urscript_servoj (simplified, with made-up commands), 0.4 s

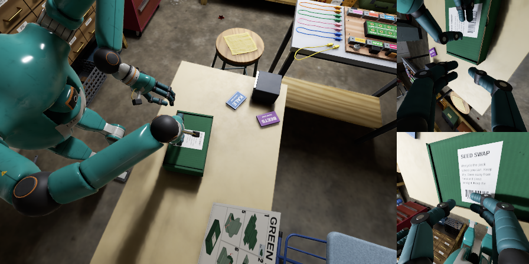R joints 120 45 -83 70 -61 69 -46, 602 9 123, -2 43 -90, 5 -90 -43, 26, tips 0 -22 145, 12 22 147, -12 21 146. L joints 153 54 -113 120 -102 68 -75, 537 82 183, 61 9 -79, -78 -7 -62, 19, tips 0 19 145, 12 -17 146, -12 -17 147. Torso joints 385. Base. Camera 738 -274 769, -10 41 -91, 97 24 0
right: servoj([2.0983, 0.7768, -1.4559, 1.2226, -1.0699, 1.2120, -0.7952])
right: rq_move(202)
right: set_thumb([0.000, -0.022, 0.145])
right: set_index([0.012, 0.022, 0.147])
right: set_middle([-0.012, 0.021, 0.146])
left: servoj([2.6737, 0.9434, -1.9641, 2.0980, -1.7827, 1.1891, -1.3088])
left: rq_move(218)
left: set_thumb([0.000, 0.019, 0.145])
left: set_index([0.012, -0.017, 0.146])
left: set_middle([-0.012, -0.017, 0.147])
set_torso([0.385])
set_base([0.000, 0.000, 0.0000])

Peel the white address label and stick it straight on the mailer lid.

right: servoj([2.1183, 0.9429, -1.4284, 1.3034, -1.0286, 1.2946, -0.8438])
right: rq_move(135)
right: set_thumb([0.000, -0.039, 0.145])
right: set_index([0.012, 0.038, 0.146])
right: set_middle([-0.012, 0.038, 0.146])
left: servoj([2.6568, 1.0709, -1.8997, 2.1934, -1.7871, 1.2589, -1.3465])
left: rq_move(135)
left: set_thumb([0.000, 0.039, 0.145])
left: set_index([0.012, -0.038, 0.147])
left: set_middle([-0.012, -0.038, 0.147])
